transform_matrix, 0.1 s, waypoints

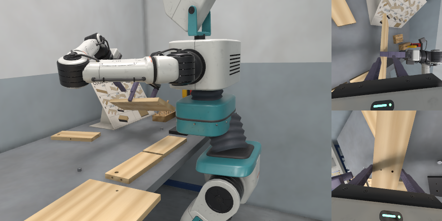R 412 -89 172, 13 55 -83, -41 -73 -55, 100. L 432 -6 275, 0 -70 -71, -1 -71 71, 42. Base. Camera -290 1016 420, 44 -87 -21, -89 -45 -3
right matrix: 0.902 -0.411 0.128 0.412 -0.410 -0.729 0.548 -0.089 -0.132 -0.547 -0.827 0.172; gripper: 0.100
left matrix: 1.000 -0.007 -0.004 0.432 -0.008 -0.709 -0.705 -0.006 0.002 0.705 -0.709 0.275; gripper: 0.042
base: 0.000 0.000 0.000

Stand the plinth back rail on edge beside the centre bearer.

right matrix: 0.932 -0.343 0.114 0.408 -0.343 -0.738 0.582 -0.086 -0.116 -0.581 -0.805 0.182; gripper: 0.090
left matrix: 1.000 0.000 -0.003 0.432 -0.002 -0.714 -0.700 -0.006 -0.002 0.700 -0.714 0.275
